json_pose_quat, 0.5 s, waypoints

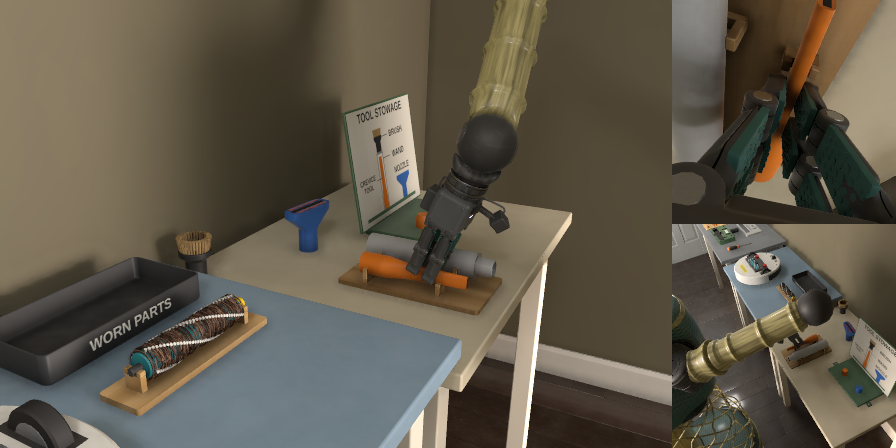R 639 -95 810, 37 -5 -93, 15 99 0, 10. Camera 421 852 1230, 35 -87 -34, -93 -37 -1
{"arm": {"position": [0.639, -0.095, 0.810], "rotation": [0.191, 0.072, 0.979, -0.012], "gripper": 0.010}}

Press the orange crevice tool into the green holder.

{"arm": {"position": [0.639, -0.099, 0.850], "rotation": [0.184, 0.081, 0.980, -0.001], "gripper": 0.001}}
